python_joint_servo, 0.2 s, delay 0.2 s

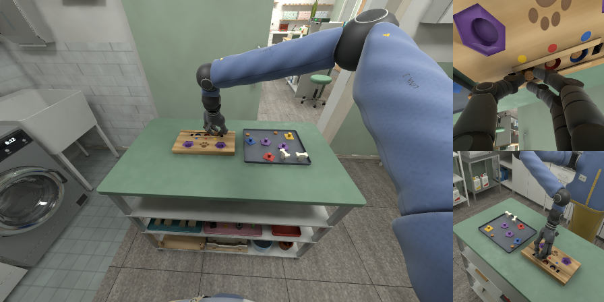R joints 108 10 -110 95 -69 -9 107, 858 100 52, 42 1 -91, 34 92 17, 7, tips 0 -18 176, 15 17 178, -15 6 177. Torso joints 593. Base. Camera 141 2 556, 74 4 -67, 6 -100 0
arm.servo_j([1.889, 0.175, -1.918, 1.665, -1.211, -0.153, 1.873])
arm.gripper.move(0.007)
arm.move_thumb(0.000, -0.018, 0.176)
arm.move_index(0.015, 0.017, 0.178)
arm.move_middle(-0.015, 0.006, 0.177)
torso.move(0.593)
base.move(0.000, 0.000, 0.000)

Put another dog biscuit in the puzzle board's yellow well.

arm.gripper.move(0.012)
arm.move_thumb(0.000, -0.021, 0.176)
arm.move_index(0.015, 0.020, 0.179)
arm.move_middle(-0.015, 0.010, 0.177)
